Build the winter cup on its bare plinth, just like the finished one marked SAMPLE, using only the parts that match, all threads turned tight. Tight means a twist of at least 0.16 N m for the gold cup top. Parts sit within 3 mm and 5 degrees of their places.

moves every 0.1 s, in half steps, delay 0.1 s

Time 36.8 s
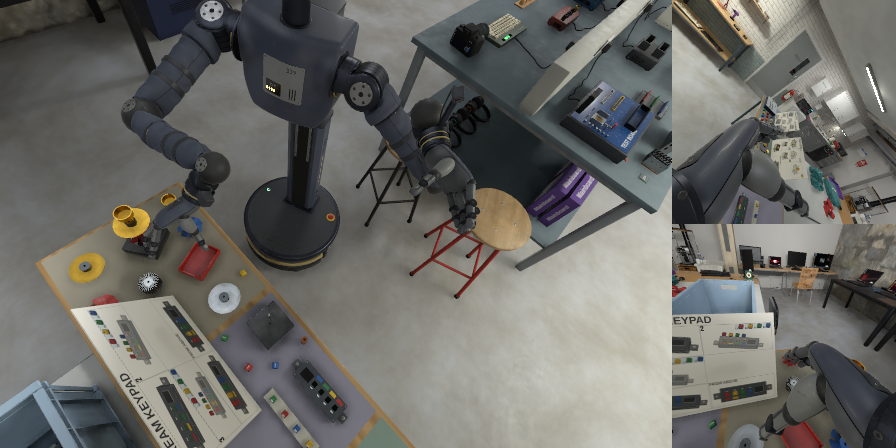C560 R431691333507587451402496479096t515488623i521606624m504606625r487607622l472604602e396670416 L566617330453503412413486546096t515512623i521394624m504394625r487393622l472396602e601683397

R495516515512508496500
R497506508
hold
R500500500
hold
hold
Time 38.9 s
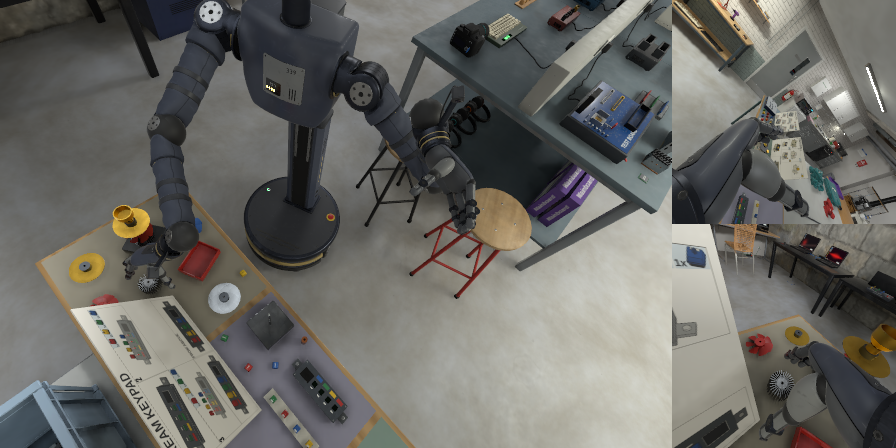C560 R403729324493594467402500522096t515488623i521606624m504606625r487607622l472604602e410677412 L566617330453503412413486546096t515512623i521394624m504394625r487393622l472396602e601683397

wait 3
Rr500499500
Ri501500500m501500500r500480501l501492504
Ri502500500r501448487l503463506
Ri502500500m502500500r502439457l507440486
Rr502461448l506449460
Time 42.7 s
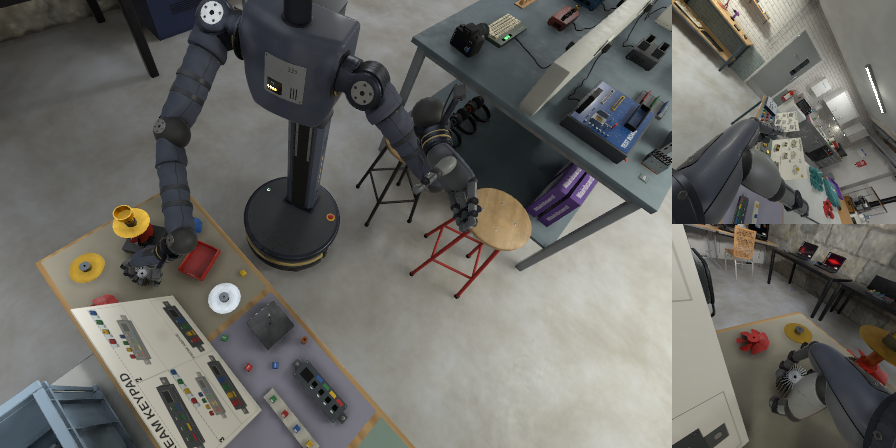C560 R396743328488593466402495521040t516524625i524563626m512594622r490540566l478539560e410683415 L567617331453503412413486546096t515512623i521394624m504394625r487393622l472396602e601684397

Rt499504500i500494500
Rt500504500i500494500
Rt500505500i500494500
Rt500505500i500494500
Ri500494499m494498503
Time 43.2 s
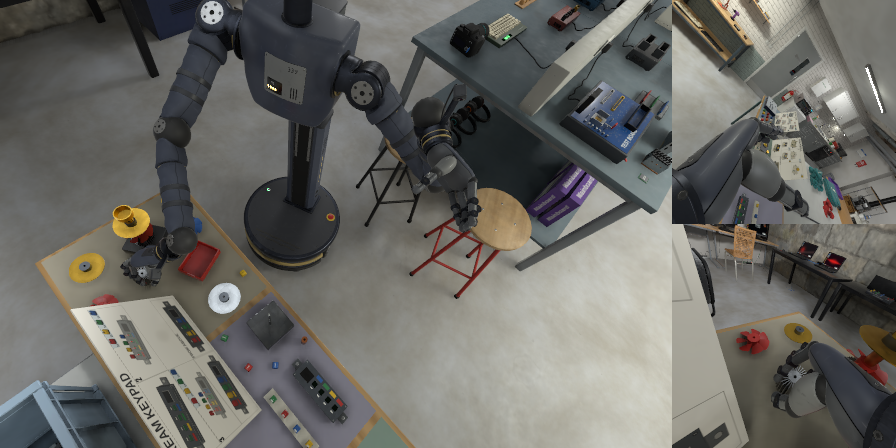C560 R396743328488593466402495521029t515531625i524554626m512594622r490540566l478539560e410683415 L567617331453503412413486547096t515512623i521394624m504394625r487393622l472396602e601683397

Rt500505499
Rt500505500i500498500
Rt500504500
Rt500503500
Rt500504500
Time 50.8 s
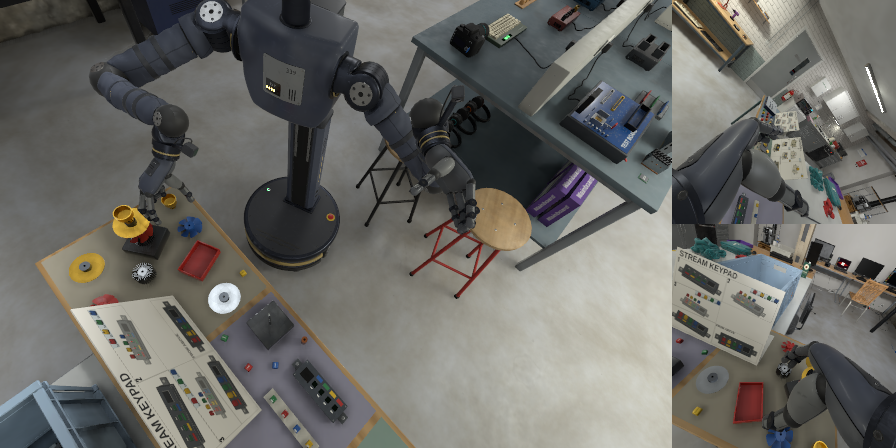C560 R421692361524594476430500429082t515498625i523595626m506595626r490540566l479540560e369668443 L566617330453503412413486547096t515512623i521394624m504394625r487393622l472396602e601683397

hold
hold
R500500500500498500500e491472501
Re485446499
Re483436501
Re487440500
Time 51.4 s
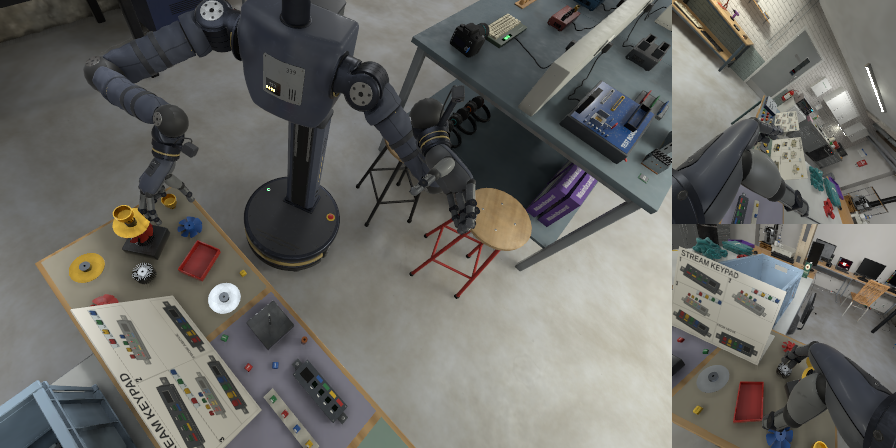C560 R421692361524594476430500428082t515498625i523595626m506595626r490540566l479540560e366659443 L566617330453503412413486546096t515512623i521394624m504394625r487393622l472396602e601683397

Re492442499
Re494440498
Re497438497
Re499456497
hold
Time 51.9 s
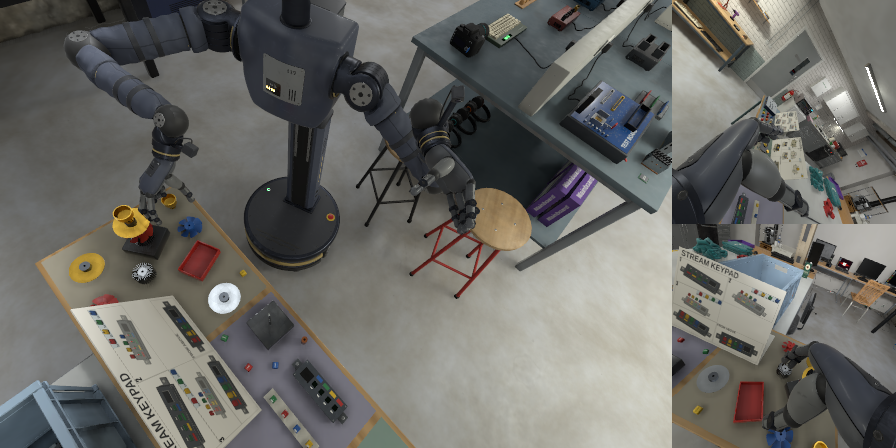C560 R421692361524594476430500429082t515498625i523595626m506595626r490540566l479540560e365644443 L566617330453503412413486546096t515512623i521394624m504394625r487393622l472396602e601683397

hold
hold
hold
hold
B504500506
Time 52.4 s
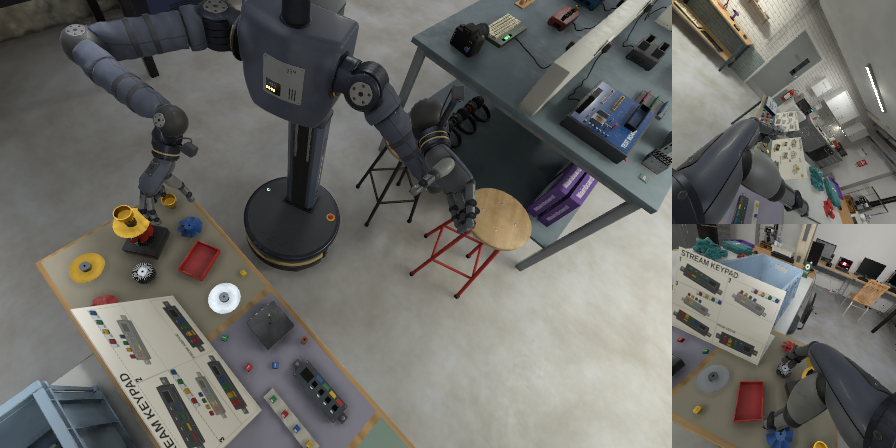C560 R421692361524594476430500428082t515498625i523595626m506595626r490540566l479540560e365643443 L566617330453503412413486546096t515512623i521394624m504394625r487393622l472396602e601683397

B514500520
B526501537
L501504490 B536502551
R503506488 L503506488 B542502560
B545503564
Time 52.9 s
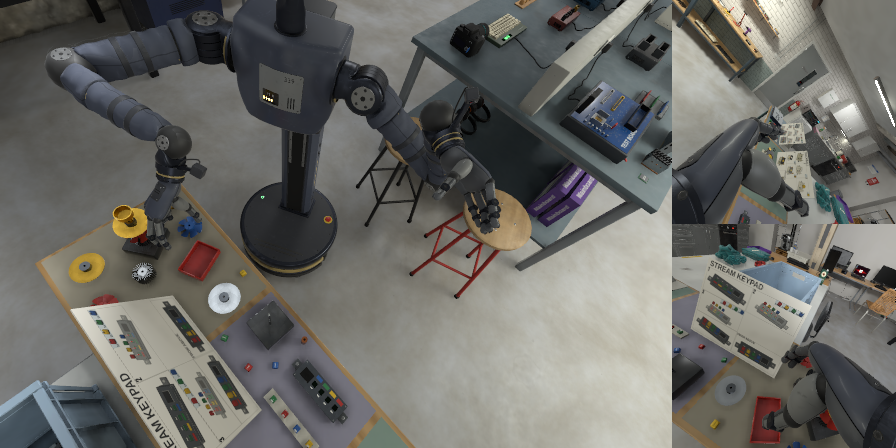C560 R434692336528594480442500419082t515498625i523595626m506595626r490540566l479540560e366643409 L582617327466503406407486533096t515512623i521394624m504394625r487393622l472396602e606684399

B545503564
B541502556
B532501544
R498498503 B521501531
B510500515
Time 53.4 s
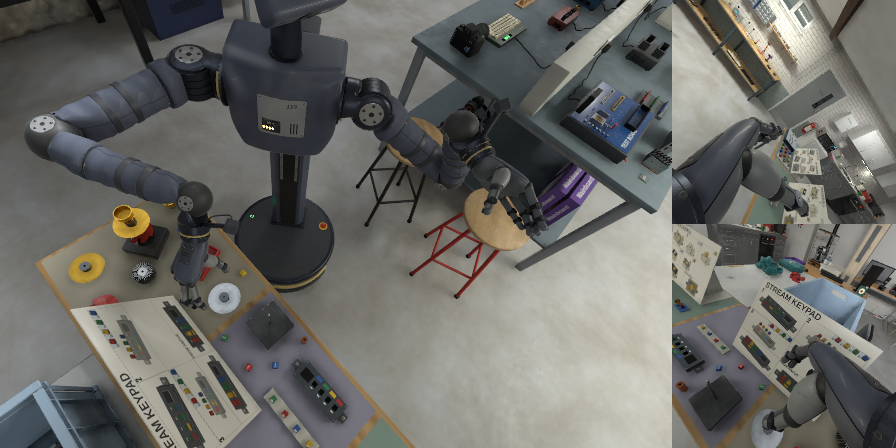C560 R457692308531594486458500409082t515498625i523595626m506595626r490540566l479540560e376643367 L603617327485504401402486514096t515512623i521394624m504394625r487393622l472396602e613684403

R495494509 L495496509
hold
L498496503
hold
hold
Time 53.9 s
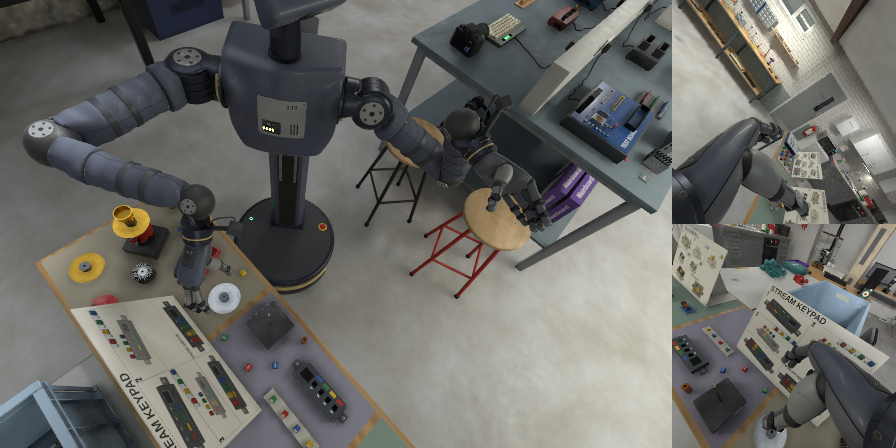C560 R456692308531594486459500409082t515498625i523595626m506595626r490540566l479540560e376643366 L603617328486503401402486514096t515512623i521394624m504394625r487393622l472396602e613683403

hold
hold
hold
hold
E499500
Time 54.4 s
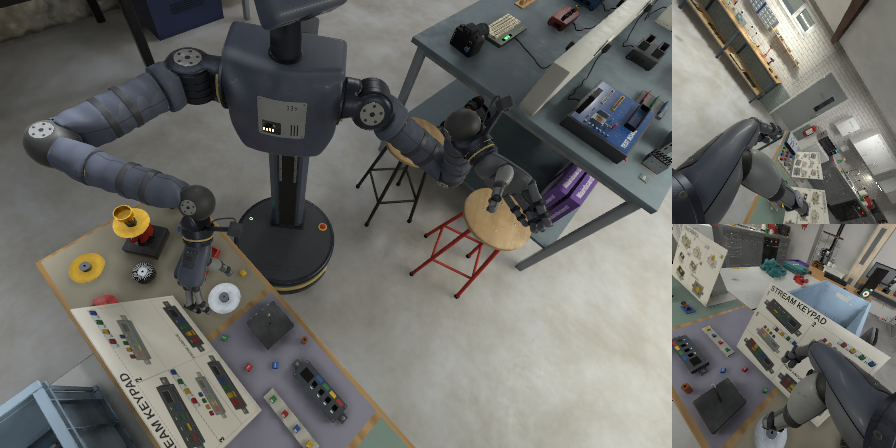C560 R457692308531594486459500409082t515498625i523595626m506595626r490540566l479540560e376643366 L603617328486503401402486514096t515512623i521394624m504394625r487393622l472396602e614683403

E486500
E459501
E425502
E394503
E372504
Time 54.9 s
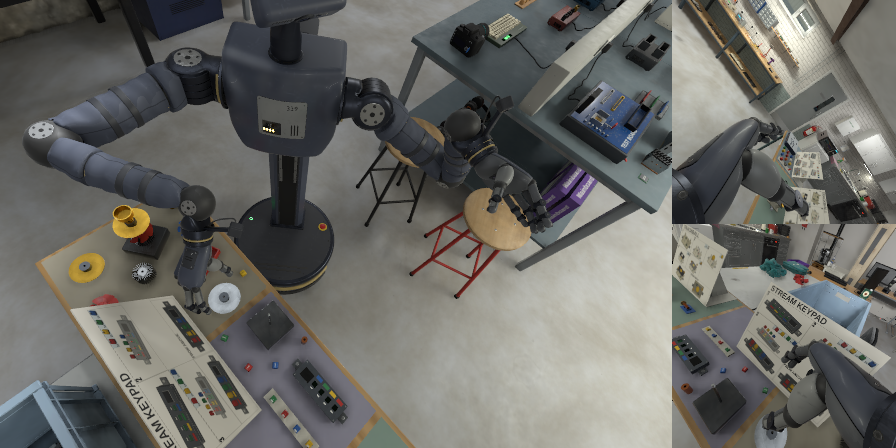C560 R457692308531594486459500409082t515498625i523595626m506595626r490540566l479540560e376643366 L603617328486503401402486514096t515512623i521394624m504394625r487393622l472396602e614683403

E362504
E366504
E384503
E414502
E450502
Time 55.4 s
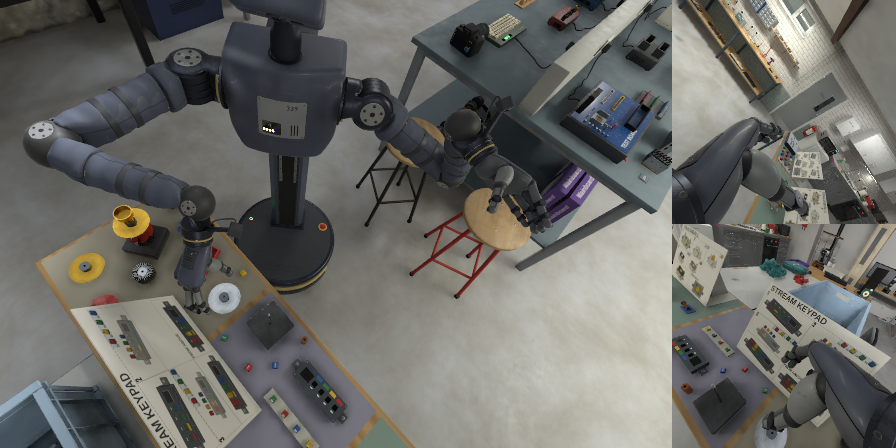C560 R457692308531594486459500409082t515498625i523595626m506595626r490540566l479540560e376643366 L603617328486503401402486514096t515512623i521394624m504394625r487393622l472396602e614683403

hold
hold
hold
hold
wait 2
R489502504500492500500
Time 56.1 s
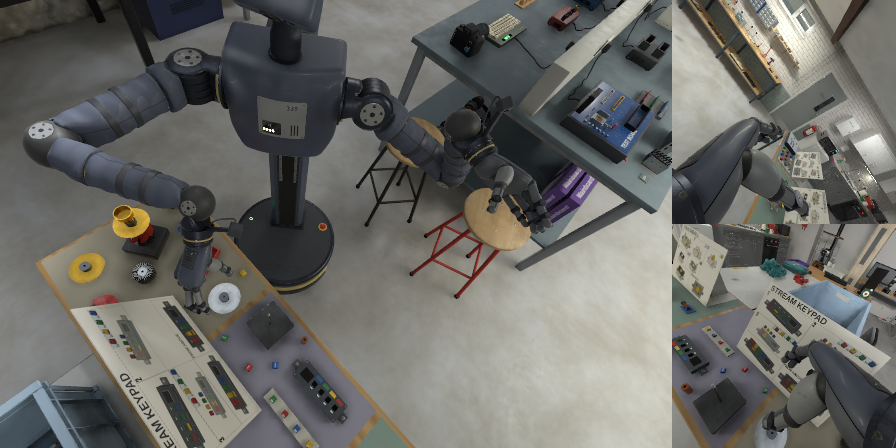C560 R457692308531594486459500409082t515498625i523595626m506595626r490540566l479540560e376643366 L603617328486503401402486514096t515512623i521394624m504394625r487393622l472396602e614683403

R474504510500482500500
R460508513502474499500
R451508516501468497500
R445508518499466498500
R445508518499464498500
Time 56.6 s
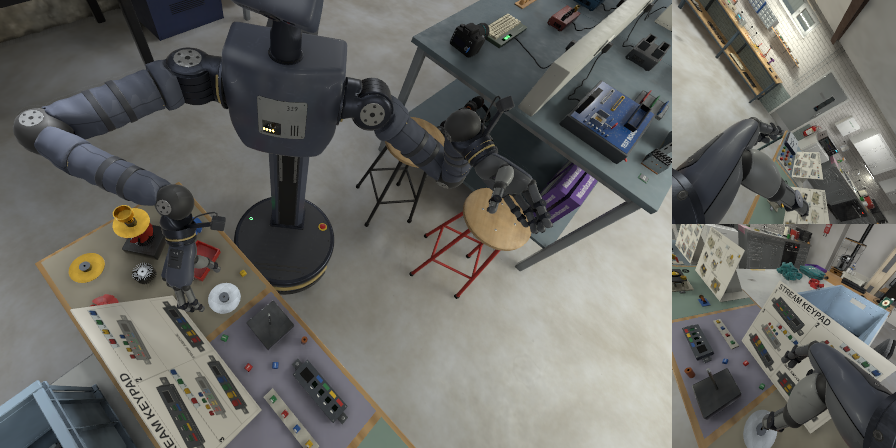C560 R447693311534594493479500402082t515498625i523595626m506595626r490540566l479540560e363645380 L603617328486503401402486514096t515512623i521394624m504394625r487393622l472396602e613683403

R445510518501462497500
R443510519502462499500
R443510519500462500500
R445510518499462498500
R445512518499462498500
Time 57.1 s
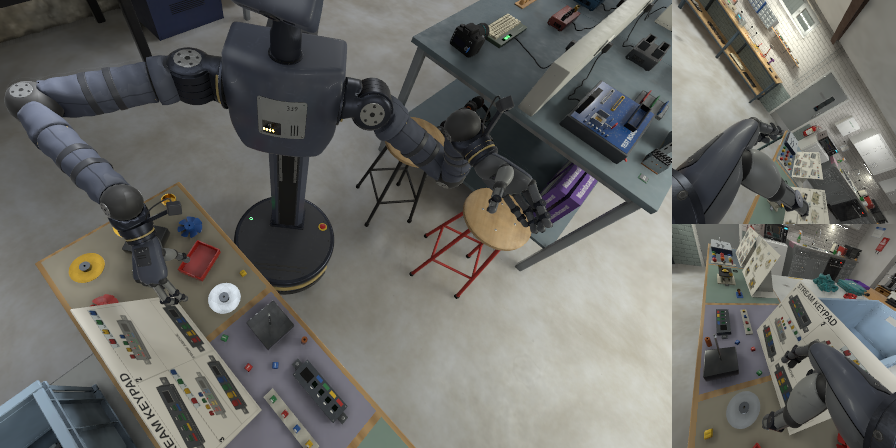C560 R432696317535594506515501401082t515498625i523595626m506595626r490540566l479540560e354645397 L603617328486503401402486514096t515512623i521394624m504394625r487393622l472396602e613683403

R445510518500462500500
R445508518502462499500
R445510518502462499500
R445510518499460498500
R447510518499460498500e498500505
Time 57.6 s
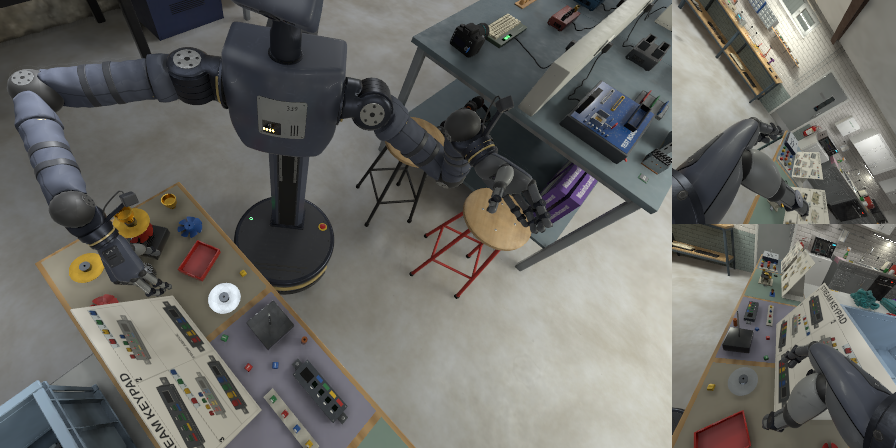C560 R417699322531593518548501413082t515498625i523595626m506595626r490540566l479540560e352647405 L603617328486503401402486514096t515512623i521394624m504394625r487393622l472396602e614683403

R447512518499462498500
R446516516502462499500
R446526516502460499500
R447534513502460499500
R446546509502462499500
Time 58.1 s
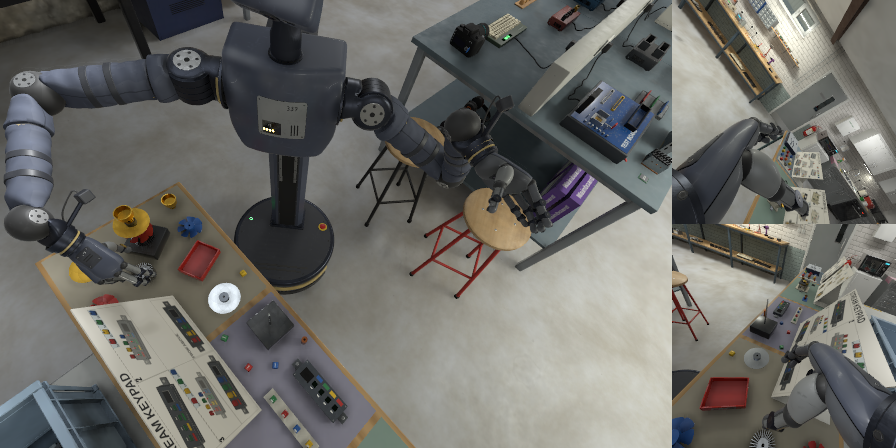C560 R401704327524593529577500436082t515498625i523595626m506595626r490540566l479540560e353649402 L603617328486503401402486514096t515512623i521394624m504394625r487393622l472396602e614683403

R447560507504464499500
R451576505504466499500
R459588505502470499500e525532452
R474586503502480499500e524530461
R487572500501490502500e519528472
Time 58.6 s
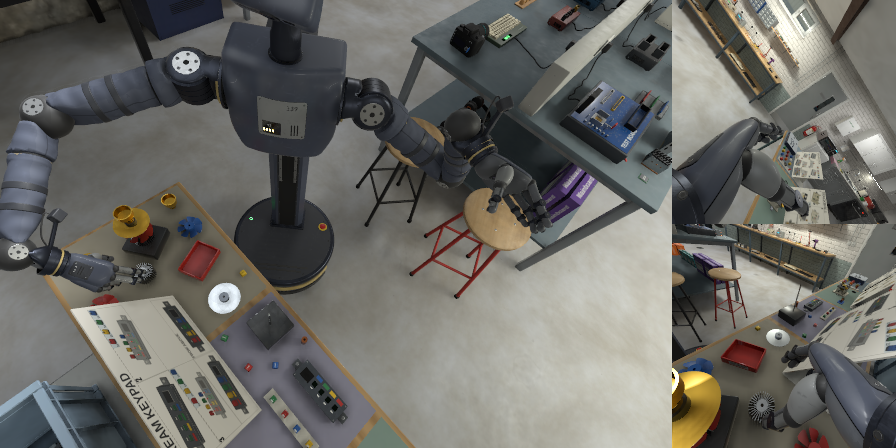C560 R388723329516591538593499462082t515498625i523595626m506595626r490540566l479540560e359657390 L603617328486503401402486514096t515512623i521394624m504394625r487393622l472396602e613683403

R494554502e512522487
R498534501e508514493
R500516500
hold
R500500500500500500500
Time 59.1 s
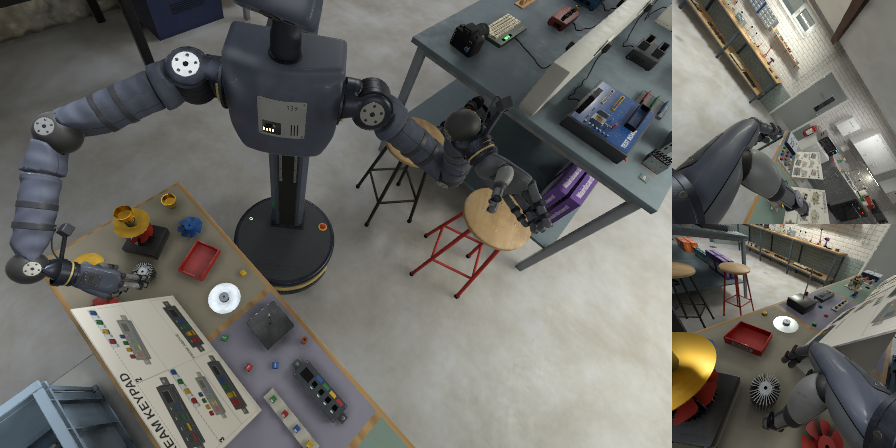C560 R387734329514591538594500465082t515498625i523595626m506595626r490540566l479540560e361660388 L603617328486503401402486514096t515512623i521394624m504394625r487393622l472396602e613683403

hold
hold
R507514512
R513530523t500502500i500497500m500497500
R513534523t500503500m500496500
R509532514i500496500m500496500
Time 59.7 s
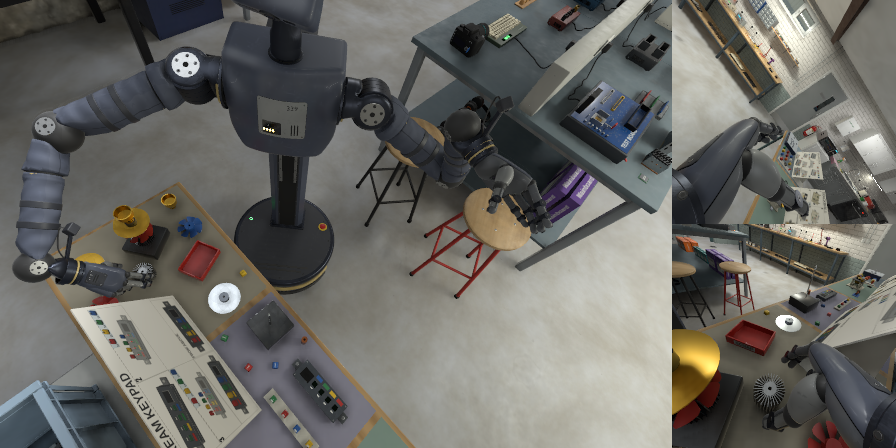C560 R389738332514591538594500465079t515500625i523594626m506593626r490540566l479540560e360662390 L603617328486503401402486514096t515512623i521394624m504394625r487393622l472396602e613683403

R505532509t500503500
R502532506t500499500i500501500
R502528506t500504500i500499500m500497499r500500499l500500499
R501522504t500501500m500500499r499500500l500499500
R501512502t500503500m500498500r500500499
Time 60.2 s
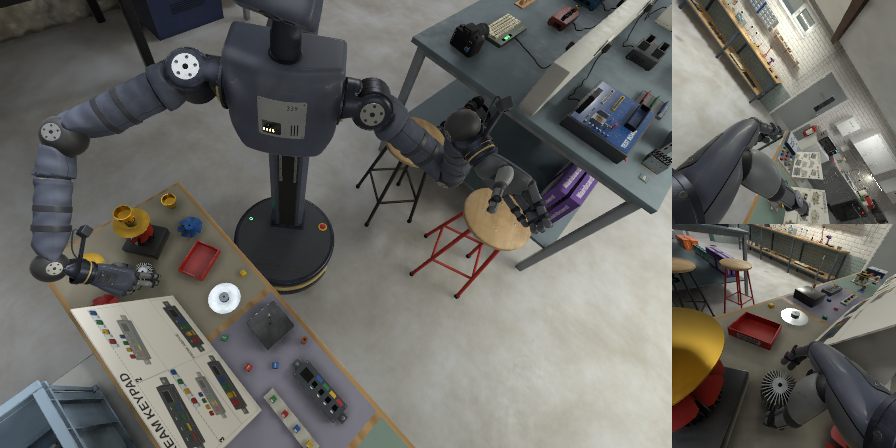C560 R390747335514591538594500465072t515503625i523591626m506589625r490540566l479540559e361666389 L603617328486503401402486514096t515512623i521394624m504394625r487393622l472396602e613683403

Rt500509500i500495500m500495500r500501498l500500498
Rt500500499i501500500m500499500r500501500l500501500
Rt500505500i500497500m500496500r500500499l500500499
Ri500496499m500495500r500500501l500500501
Rt500504500i500496500
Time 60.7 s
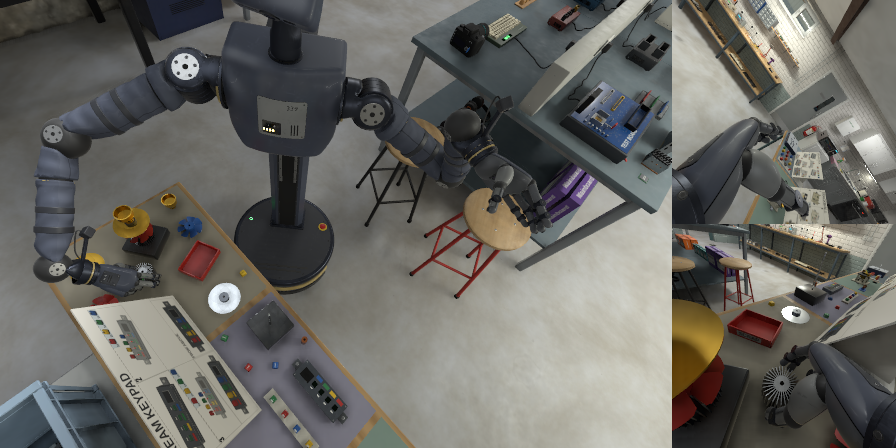C560 R390748335514591538594500465063t515509625i524587626m506585625r490540565l479539559e361666389 L603617328486503401402486514096t515512623i521394624m504394625r487393622l472396602e613683403

Rt500503500i500495500m500495500
Ri500495500m500495500
Rt500498500i500495500m500499500
Ri500495500m500501500
Ri500495500
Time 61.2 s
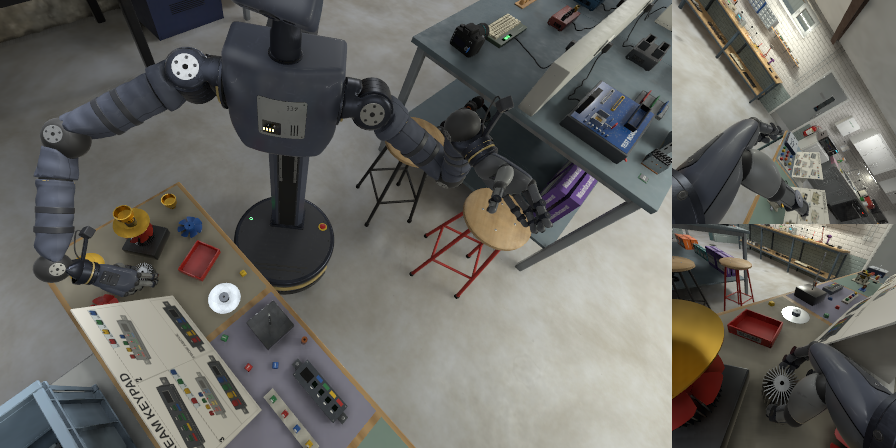C560 R390747335514591538594500465055t515510625i523580625m506580625r490540566l478539559e361666389 L603617328486503401402486514096t515512623i521394624m504394625r487393622l472396602e613683403

Rt500502500i500499500m500498500
Rt500510499i500497499m500495499r500500499l501500499
Rt501517498i500494499m500492498r500500497l501500497
Rt501517498i499492499m500492498
Rt501518498i499489499m500490498r500500497l501500497
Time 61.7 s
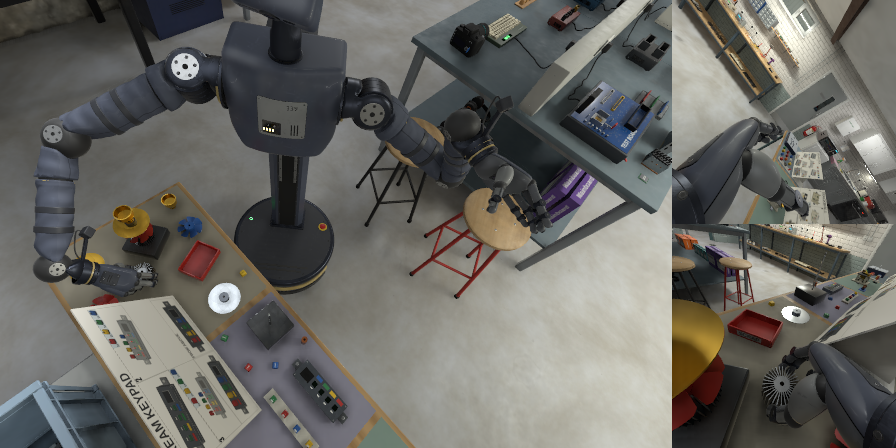C560 R390748335514591538594500465052t515512624i524578625m506578625r490540564l479539557e361666389 L603617328486503401402486514096t515512623i521394624m504394625r487393622l472396602e613683403

Rr500500497
Rl500500498
Rr500500497l500500498
hold
R500496500r500501497l500501498
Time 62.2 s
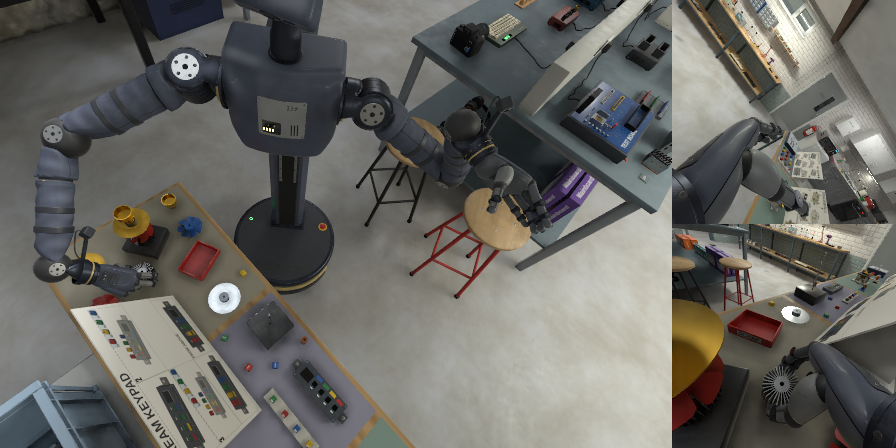C560 R390748335514591538594500465051t515511624i524577625m506578625r490540559l479540554e361666389 L603617328486503401402486514096t515512623i521394624m504394625r487393622l472396602e613683403

R500476500
R503452501500502500500e484470514
R516430503500512500500r499501499l500501499e474460533
R532420505500522500500e469456548
R546422509500530500500e470458552
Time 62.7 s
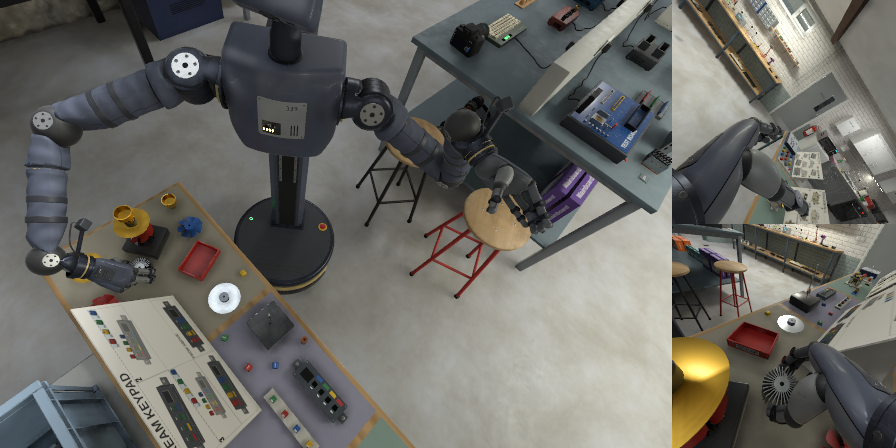C560 R394734335517591537590501457051t515511624i524577625m506578625r490542557l478541552e356658396 L603617328486503401402486514096t515512623i521394624m504394625r487393622l472396602e613683403

R555432510499534498500t502519498r500501499l500501499
R557438509499536498500
R558442508500538500500
R563444502500538500500
R565446497501538497500
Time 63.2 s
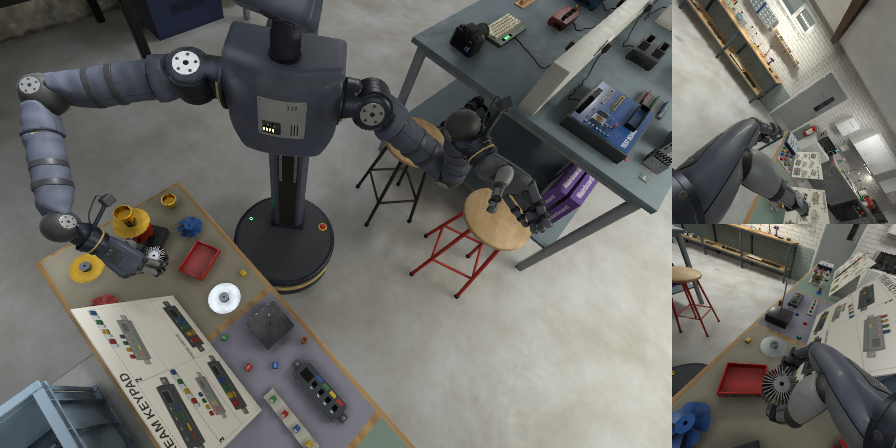C560 R410717337528592528570500429051t515511625i524577625m506577625r490542556l478542551e351650409 L603617328486503401402486514096t515512623i521394624m504394625r487393622l472396602e613683403

R570452487501538497500
R576458476500538500500
R584468462500538500500
R586476451499536498500e519494435
R587484442499534498500e525492423
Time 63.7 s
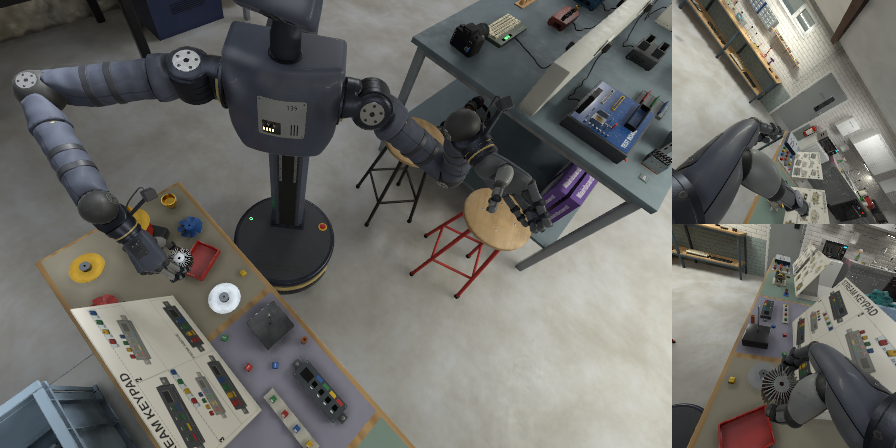C560 R432707328537591517542500409051t516511625i524577625m506577625r490542556l478542551e353648402 L603617328486503401402486514096t515512623i521394624m504394625r487393622l472396602e614683403

R585490436500532500500
R585492436502532499500
R583492435500532500500
R583494435500532500500
R582494438500530500500
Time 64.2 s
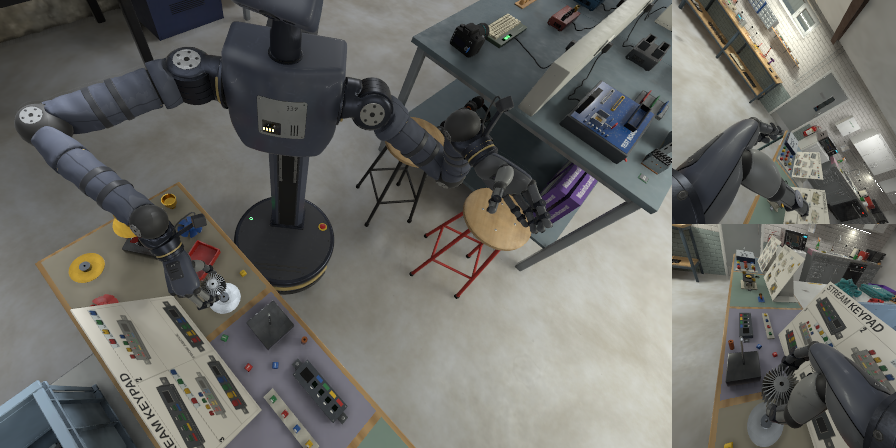C560 R456704311541591506514500401051t516511625i524577625m506577625r490542556l478542551e366650377 L603617328486503401402486514096t515512623i521394624m504394625r487393622l472396602e613683403

R572496446500526500500e568510426
R558496455500522500500
R539496468498516501500
R525498480498512501500
R511498490
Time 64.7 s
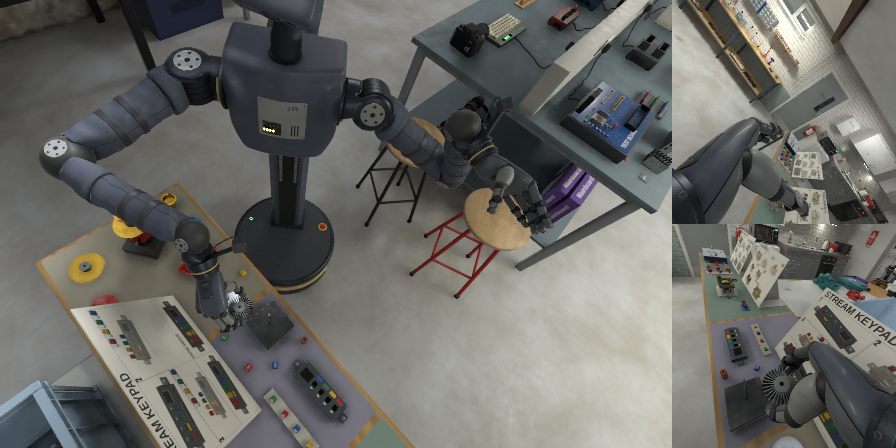C560 R470703299541591498496500400051t516511625i524577625m506577625r490542556l478542551e380652364 L603617328486503401402486514096t515512623i521394624m504394625r487393622l472396602e614683403

hold
R498500501
hold
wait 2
R517500500
R535502502
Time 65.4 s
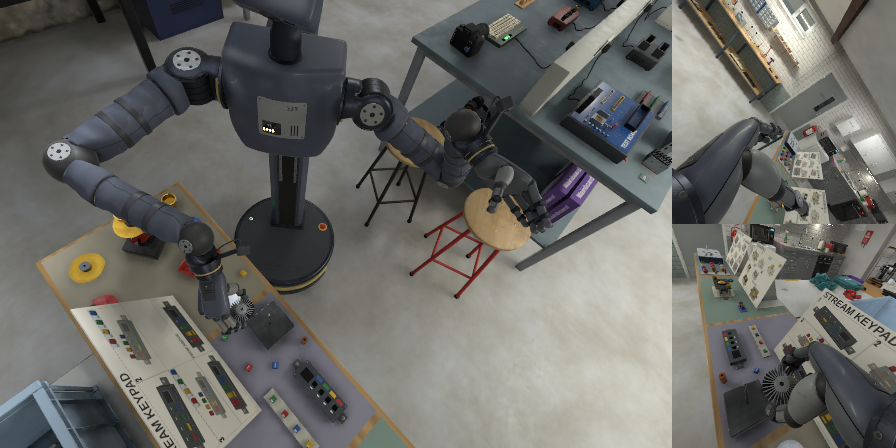C560 R471703299541591498495500400051t516511625i524577625m506577625r490542556l478542551e381653362 L603617328486503401402486514096t515512623i521394624m504394625r487393622l472396602e614683403

R549504501
R554506501e543500471
R546504502t500519498r500501500e535502479
R535502502e530502483
R522502501e521500488
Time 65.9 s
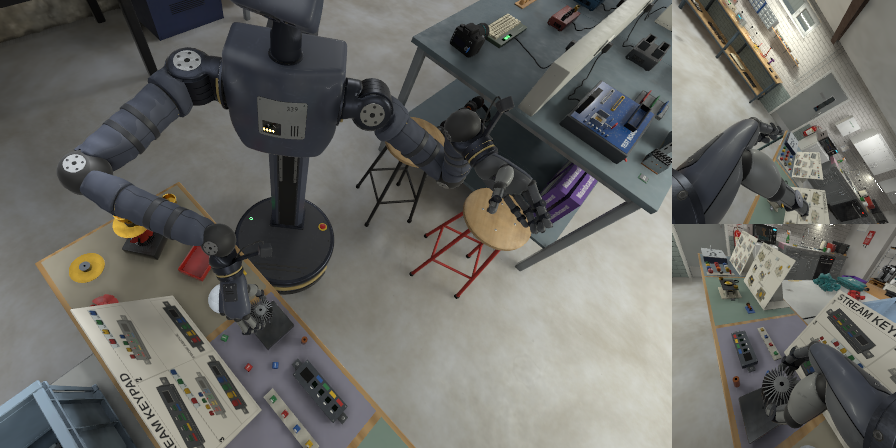C560 R484704299541591498496500400051t515511625i524577625m506577625r490543556l478542551e391654356 L604617328486503401402486514096t515512623i521394624m504394625r487393622l472396602e614683403

R513500501e514502493
R507502502e506504498
R503508501e504504499
R500508500e502504499
R498508501e499510503
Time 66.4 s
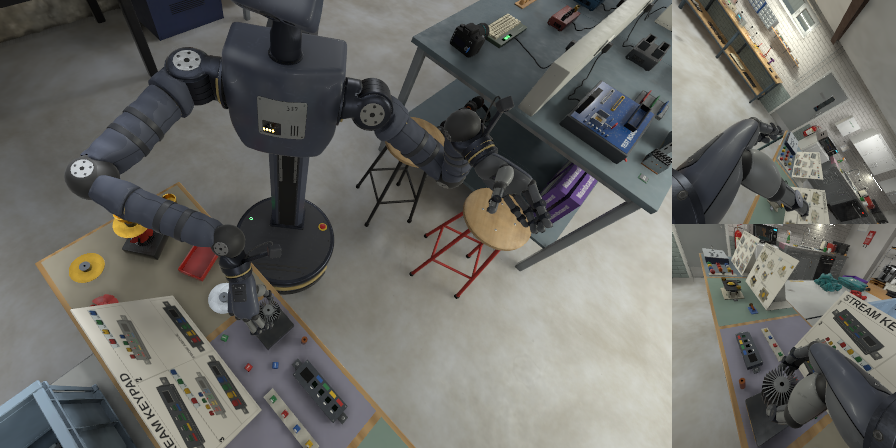C560 R486706300541591498496500400051t515511625i524577625m506577625r490543556l478542551e392655355 L603617328486503401402486514096t515512623i521394624m504394625r487393622l472396602e614683403

R498510501e501510502
R498512501e504504499
Re502502499
hold
hold
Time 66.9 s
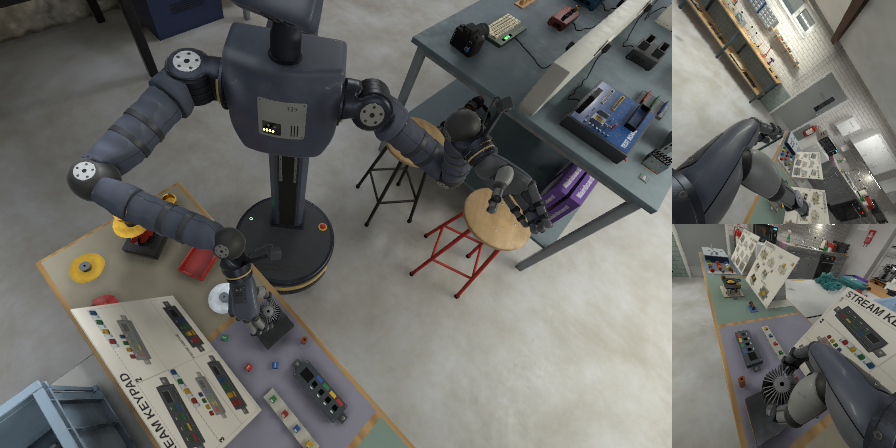C560 R486708299541591498496500400051t515511625i524577625m506577625r490543556l478542551e392656356 L603617328486503401402486514096t515512623i521394624m504394625r487393622l472396602e614683403

Rt502519497
hold
hold
R501518502
R501538502
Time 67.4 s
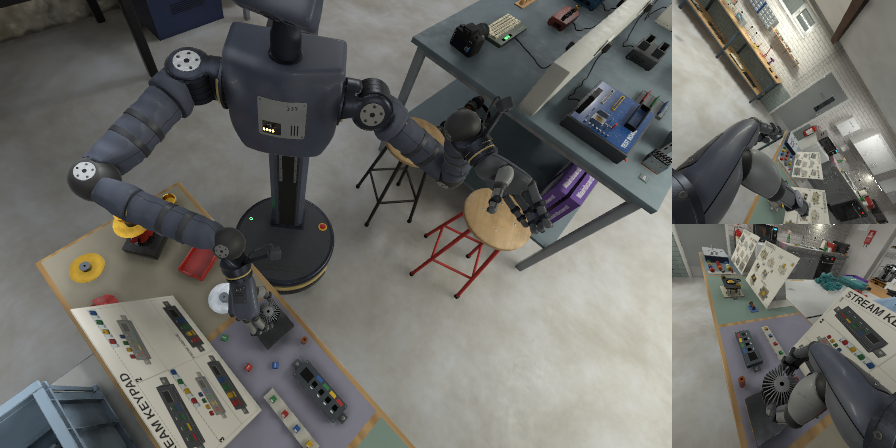C560 R486709299541591498496499400051t515511624i524577625m506577625r490543556l478542551e393657356 L603617328486503401402486514096t515512623i521394624m504394625r487393622l472396602e614683403

R501550502
R499554503
R499558503
R501558502e510526503
R501556502
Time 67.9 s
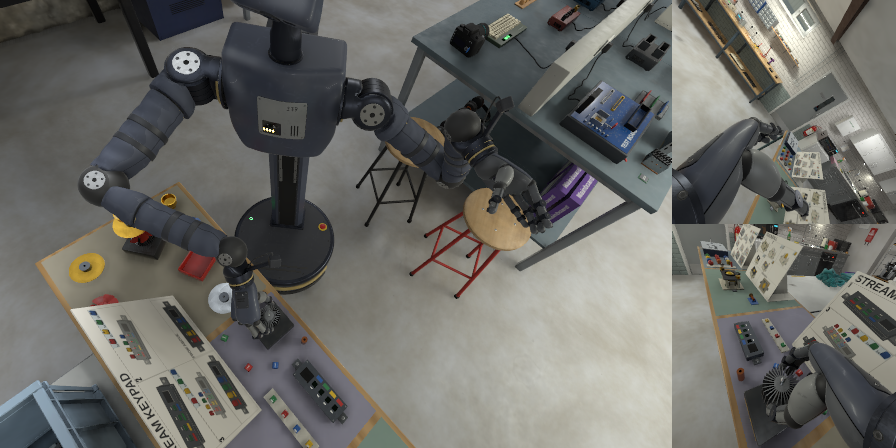C560 R486723299541591498496500400051t515512624i524577626m506578625r490543556l478542551e394666357 L603617328486503401402486514096t515512623i521394624m504394625r487393622l472396602e614683403

R501554502
R501548502
R499540503
R499530503
R501520502
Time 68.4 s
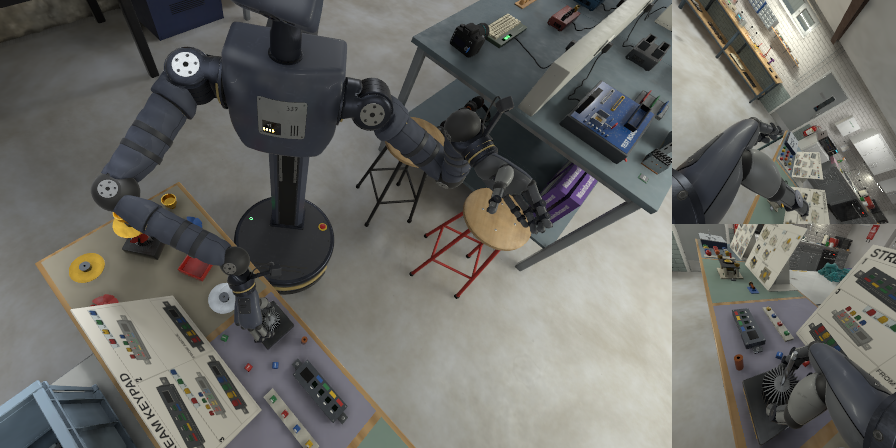C560 R486736299541591498496500400051t515512624i524577626m506578625r490543556l478542551e396673359 L603617328486503401402486514096t515512623i521394624m504394625r487393622l472396602e613683403

R501512502
Rt501514499i499492499m500493499
Rt500505500i500497500m500498500
R500500500t500499500i500501500m500501500
Rt500498500i500502500m500502500
Rt500497500i500503500m500503500
Rt500496500i500504500m500504500
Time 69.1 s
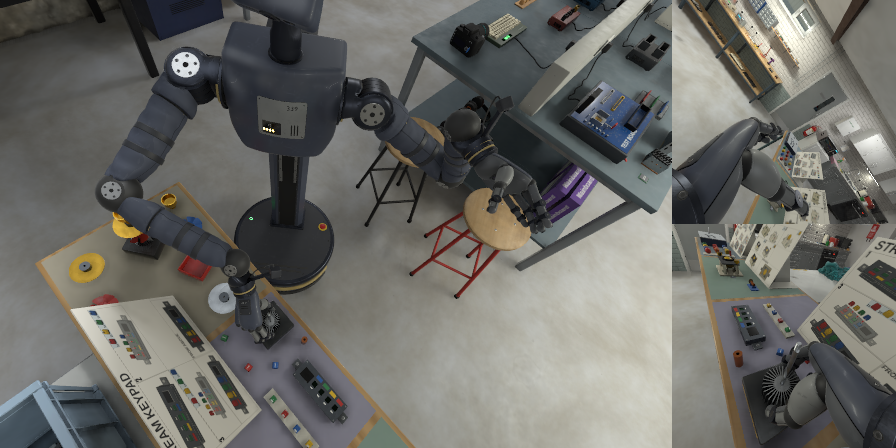C560 R486738299541591498496500400056t516509624i524580626m506580625r490543556l478542551e397674359 L603617328486503401402486514096t515512623i521394624m504394625r487393622l472396602e613683403

Rt500490500i500513500m500512500r500498503l501498502
Rt500493500r500497504l501497504
Rr500498507l500499504
R498496501t499500500i499501500l500499503
R490478502r500499503
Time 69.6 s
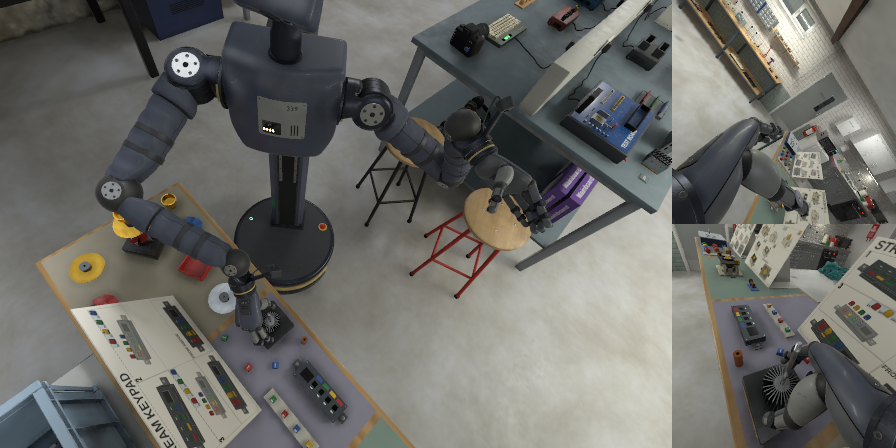C560 R486738300541591498496500400076t515501624i524592626m506592625r490540563l478540555e397673359 L603617328486503401402486514096t515512623i521394624m504394625r487393622l472396602e613683403

R478458504t500505500i500497500m500496500r500500503l501499504e475468501
R451452516501502504500t500512500i500490500m500488500e453460511
R426458532502504506500t500512500i500490500m500488500e435464526
R413464541502506506500t500509500i500490500m500495500e425468540
R407464543502506506500t500503500i500496500m500496500e423466550
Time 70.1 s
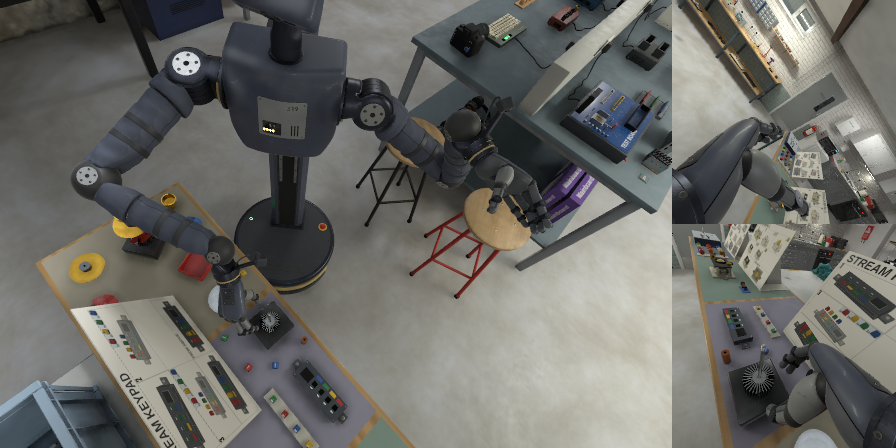C560 R471727305538593497493500400053t515513624i524581626m506581625r490540566l479539559e382665364 L603617328486503401402486514096t515512623i521394624m504394625r487393622l472396602e614683403

R405466544503506508500t500498500i500500499m500499500e425464556
R407466543503506508500t500503499i500498499m500496499e429462561
R407466543503506508500t500502500i500498500m500499500e434462565
R405466544501506508500t500505500i500497500m500497500e437462572
R405468544503506508500t500500501i500499500m500500501
